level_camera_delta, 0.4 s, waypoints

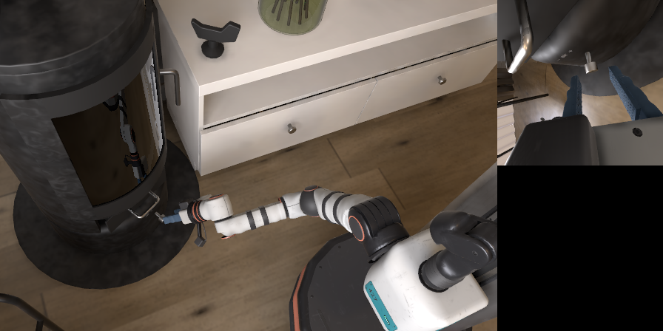R -119 1352 565, -74 67 7, 53 51 68, 46. Camera 1530, 8 87 49, 100 -10 0

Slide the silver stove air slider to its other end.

R473531507501501501496
